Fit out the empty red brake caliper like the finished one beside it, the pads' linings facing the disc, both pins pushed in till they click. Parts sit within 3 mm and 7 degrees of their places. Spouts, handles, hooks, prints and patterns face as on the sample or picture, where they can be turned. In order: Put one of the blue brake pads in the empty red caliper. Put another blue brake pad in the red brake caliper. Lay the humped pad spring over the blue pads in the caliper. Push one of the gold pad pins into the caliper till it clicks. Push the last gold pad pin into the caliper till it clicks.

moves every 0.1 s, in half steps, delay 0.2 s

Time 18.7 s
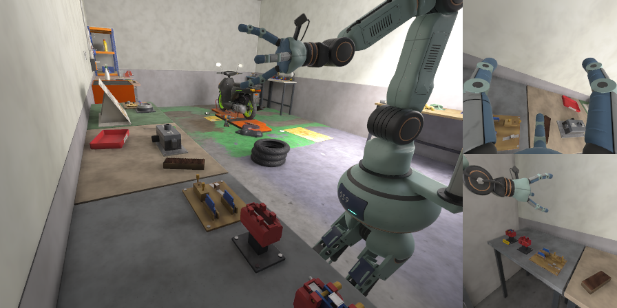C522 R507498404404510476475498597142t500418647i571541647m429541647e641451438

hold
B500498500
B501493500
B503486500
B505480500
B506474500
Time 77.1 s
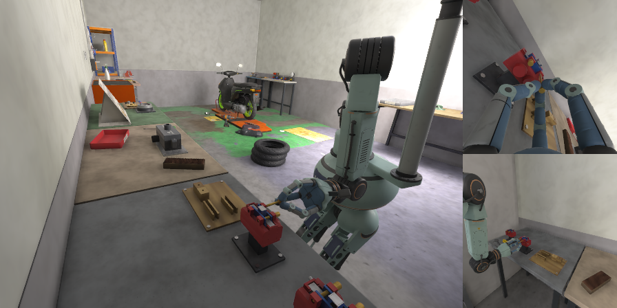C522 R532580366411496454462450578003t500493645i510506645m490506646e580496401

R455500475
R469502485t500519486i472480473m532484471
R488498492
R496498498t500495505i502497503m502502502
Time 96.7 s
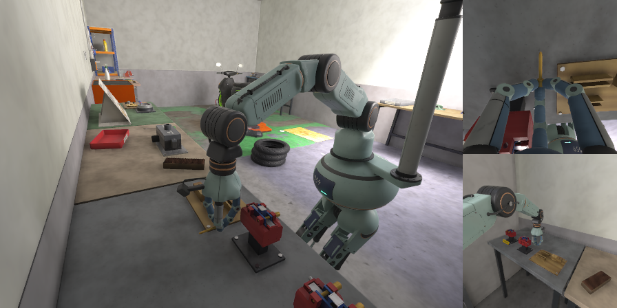C522 R494594360500600500512500599003t500489646i511507646m495502645e555506416

R500438500t501509495i490490493m506496496
R500420500500502502500
R504418500500502504500
R516420499498500506500
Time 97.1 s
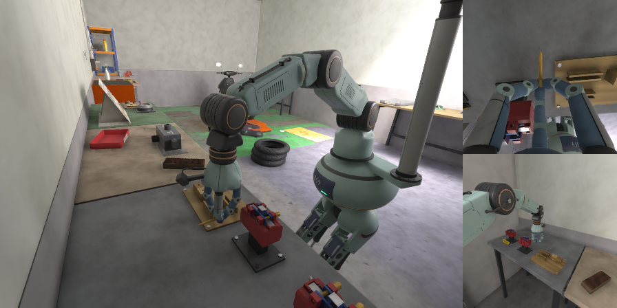C522 R494585360500600500512500599003t500489646i511507646m495503645e556504417

R532428501498498508500
R556452504496496508500
R576478504496492508500
R584498503496490508500t501510495i490490493m505497497
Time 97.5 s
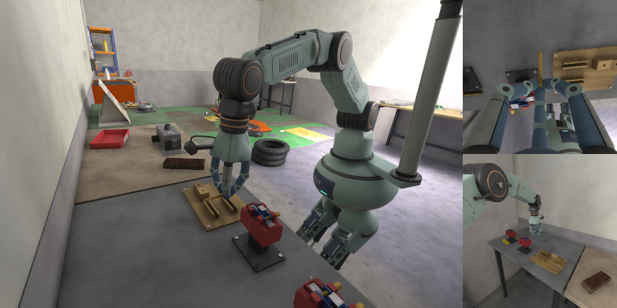C522 R498569361494600499512502599004t500489646i511507646m495503645e562493420

R584508503496490506500t501511494i488488491m507496495
R578514503496492504500t501512493i487487490m508495494
R564514504496494502500t501511494i488488492m506496496
R538510501498496500500t501510495i490489493m504497497
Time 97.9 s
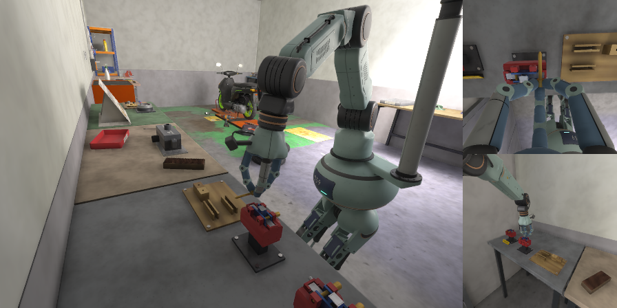C522 R517569361489599495505506600003t500489646i511506646m495503645e574477426

Rt501510495
R500502500t501510495
Rt501510495
Rt501510495
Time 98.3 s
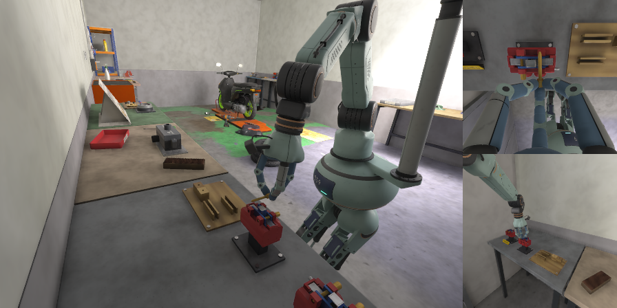C522 R523570362488599493502507600004t500489646i511506646m495503645e579472428

R502506500t501510495m504497498
R502514500500502500500
R502516502
R502516502500502502500
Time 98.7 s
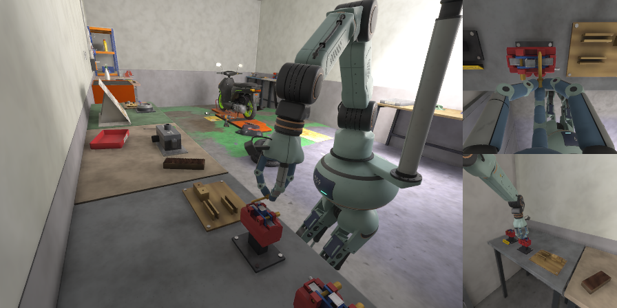C522 R524571362488599493502507600004t500489646i511506646m495503645e579472428

R500516502
R500514500
R500508500
Rt501511494i489489492
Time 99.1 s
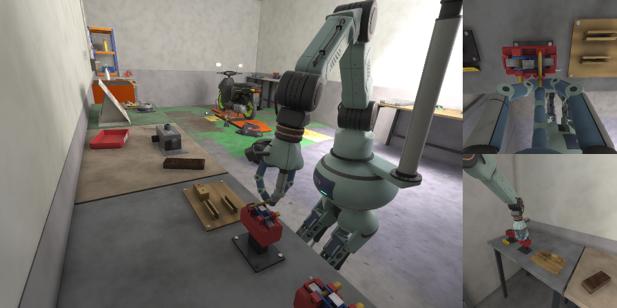C522 R524575362488599494504507600004t500489646i511506646m495503646e579473427

hold
hold
R498502498504500494500
R496500498506500488500
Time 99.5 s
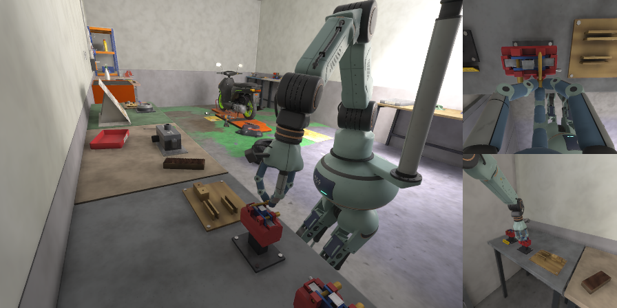C522 R524576362487599494504507600004t500489646i511507646m495503646e578473427

R496502498508500486500
R496502498508500486500t501512494i488487491m505496496
Rt501513493i487486490m507495495
Rt501514493i486485489m509494494
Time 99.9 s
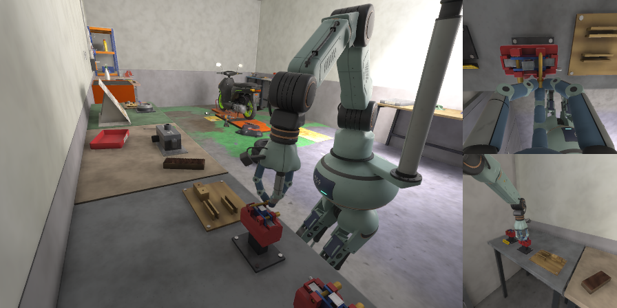C522 R524575362495600498504502600004t500489646i511507646m494503646e576476425

Rt501513493
Rt501513493
Rt501510495i489490493m506496496
Rt500503499i496496498m502498499
Rt500499500i501500500m499501500
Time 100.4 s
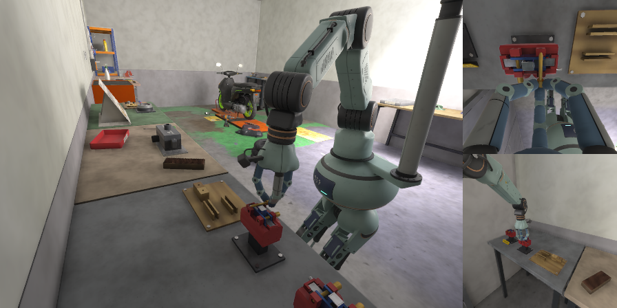C522 R523575362498600499504501600003t500489646i510507646m495503646e575478424

Rt500497500i503501500m497502500
Rt500495500i504502500m496502500
Rt500490500i509504500m489507500
hold
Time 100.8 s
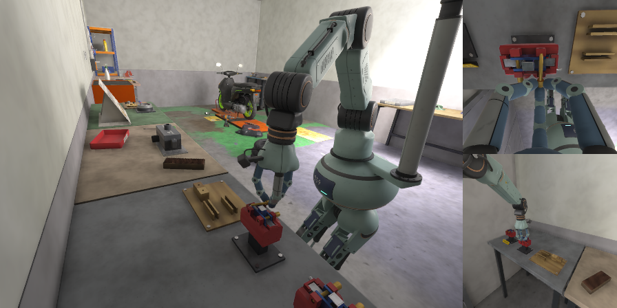C522 R523575362498600499504501600007t500487646i512508646m493504646e575478424

Rt500496500i504501500
hold
Ri499499500
hold
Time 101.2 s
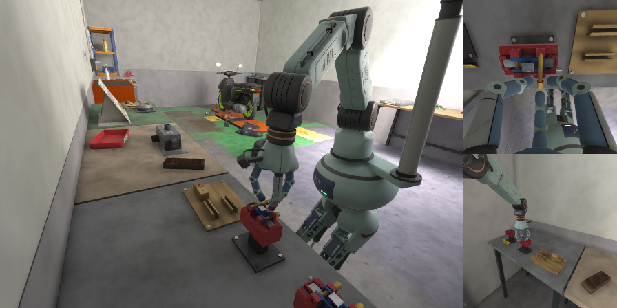C522 R523576362498600499504501600026t500478646i519511646m483510646e575478424

hold
R500496500
R504480502
R506466504
R504474502
